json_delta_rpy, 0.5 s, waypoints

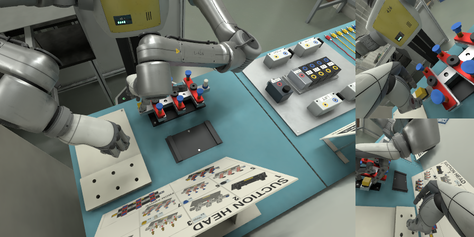R 666 -137 153, 0 0 -100, 34 94 0, 27, tips 14 21 134, 16 80 135, 7 47 80, -11 44 72. L 505 -47 99, 3 -24 -97, 99 15 0, 16, tips 15 -27 134, 17 -72 135, 7 -48 69, -11 -46 62. Base. Camera 911 -21 642, -50 13 -86, 25 97 0

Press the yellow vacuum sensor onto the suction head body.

{"right": {"rotation": {"roll": -0.1, "pitch": 0.0, "yaw": 0.0}, "thumb": {"thumb_x": -0.3, "thumb_y": 0.2, "thumb_z": 0.0}, "index": {"index_x": -0.1, "index_y": -0.6, "index_z": 0.0}, "middle": {"middle_x": -0.1, "middle_y": 0.1, "middle_z": 0.2}, "ring": {"ring_x": 0.0, "ring_y": 0.0, "ring_z": 0.1}}, "left": {"position": {"x": -33.7, "y": 29.4, "z": 70.0}, "rotation": {"roll": -0.3, "pitch": -0.4, "yaw": 0.5}, "grip": 0.37, "thumb": {"thumb_x": -2.6, "thumb_y": 13.6, "thumb_z": 0.0}, "index": {"index_x": -0.5, "index_y": -16.3, "index_z": 0.0}, "middle": {"middle_x": 0.0, "middle_y": 0.8, "middle_z": 10.4}, "ring": {"ring_x": 0.0, "ring_y": 1.7, "ring_z": 9.3}}, "base": {"forward": -0.5, "left": -0.1, "turn_left": 0.0}}
